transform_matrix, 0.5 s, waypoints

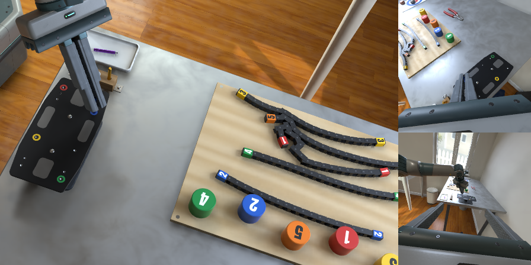R 596 -64 243, 65 70 -30, 75 -65 12, 128. L 903 296 80, 54 22 -81, 38 -93 0, 5. Camera 1411 152 839, -45 32 -83, 31 93 19
right matrix: 0.114 0.750 0.652 0.596 0.302 -0.651 0.696 -0.064 0.947 0.117 -0.300 0.243; gripper: 0.128
left matrix: 0.756 0.376 0.536 0.903 0.304 -0.927 0.221 0.296 0.579 -0.004 -0.815 0.080; gripper: 0.005

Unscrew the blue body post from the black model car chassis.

right matrix: 0.113 0.750 0.652 0.596 0.301 -0.651 0.697 -0.064 0.947 0.118 -0.299 0.243
left matrix: 0.554 0.737 0.388 0.902 0.603 -0.676 0.423 0.295 0.574 0.000 -0.819 0.081; gripper: 0.000
